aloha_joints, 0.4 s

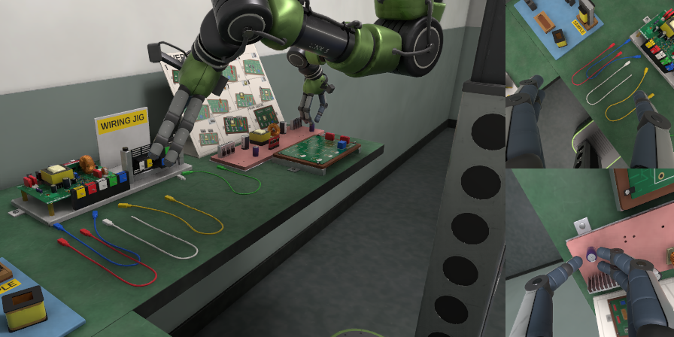R joints 3 3 83 -39 -94 -79, 459 -313 56, 0 0 -100, 26 97 0, 21, tips 0 -19 145, 12 19 147, -12 19 146. L joints 70 -21 128 45 -95 64, 282 489 214, 30 40 -87, 73 -68 -6, 126, tips 0 75 145, 12 -74 147, -12 -74 147. Torso joints 837. Base. Camera -206 908 418, 56 -74 -37, -80 -60 1
[1.223, -0.364, 2.226, 0.784, -1.657, 1.123, 1.00, 0.000, 0.075, 0.145, 0.012, -0.074, 0.147, -0.012, -0.074, 0.147, 0.059, 0.056, 1.443, -0.684, -1.643, -1.372, 0.16, 0.000, -0.019, 0.145, 0.012, 0.019, 0.147, -0.012, 0.019, 0.146, 0.837, 0.000, 0.000, 0.000]

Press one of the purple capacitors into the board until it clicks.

[1.222, -0.365, 2.225, 0.783, -1.657, 1.123, 1.00, 0.000, 0.075, 0.145, 0.012, -0.074, 0.147, -0.012, -0.074, 0.147, 0.058, 0.063, 1.393, -0.682, -1.610, -1.344, 0.17, 0.000, -0.019, 0.145, 0.012, 0.018, 0.147, -0.012, 0.018, 0.146, 0.837, 0.000, 0.000, 0.000]
